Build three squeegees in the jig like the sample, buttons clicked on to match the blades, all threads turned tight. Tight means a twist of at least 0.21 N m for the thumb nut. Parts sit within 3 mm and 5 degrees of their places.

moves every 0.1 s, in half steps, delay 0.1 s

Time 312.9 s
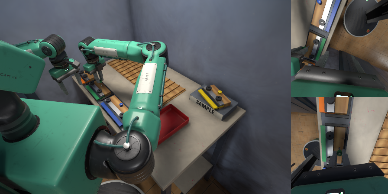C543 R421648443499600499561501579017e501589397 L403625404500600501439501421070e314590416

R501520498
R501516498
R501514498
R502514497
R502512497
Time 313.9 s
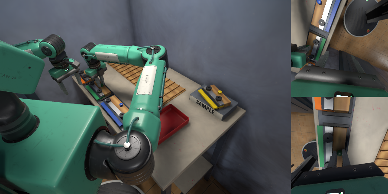C543 R420654443499600500561501579017e501592398 L403625404500600501439501421070e314590416

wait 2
R502518497
hold
R502516497
R502510497
R502504497
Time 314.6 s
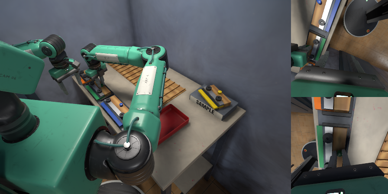C543 R420655443499600499561501579017e501593398 L403625404500600501439501421070e314590416

R502500497
R502498497
hold
hold
hold
R502496497
hold
R502494497
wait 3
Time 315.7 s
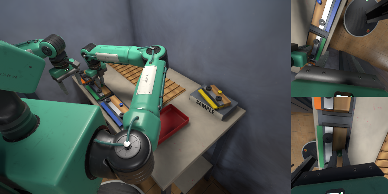C543 R420655443499600499561501579017e501592398 L403625404500600501439501421070e314590416

hold
R502498497
hold
hold
hold
R501498498500500500500
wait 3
R502498497500500500510
R502498497500500500509
hold
hold
